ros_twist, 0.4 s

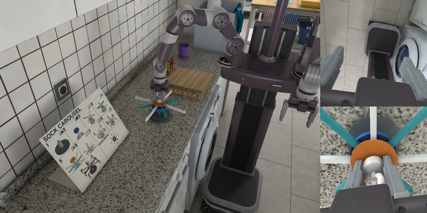R 249 -515 121, 0 0 -100, 10 -99 0, 32. L 383 156 280, 0 0 -100, 0 -100 0, 94. Base. Camera 1375 -45 971, -74 -31 -59, -39 92 0

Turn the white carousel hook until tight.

right_twist: {linear: {x: 0.000, y: 0.000, z: 0.001}, angular: {x: 0.00, y: 0.01, z: -1.93}}
right_gripper: {position: 0.022}
left_twist: {linear: {x: 0.000, y: 0.001, z: 0.000}, angular: {x: 0.00, y: 0.00, z: 0.00}}
left_gripper: {position: 0.094}
cmd_vel: {linear: {x: 0.000, y: 0.000}, angular: {z: 0.000}}
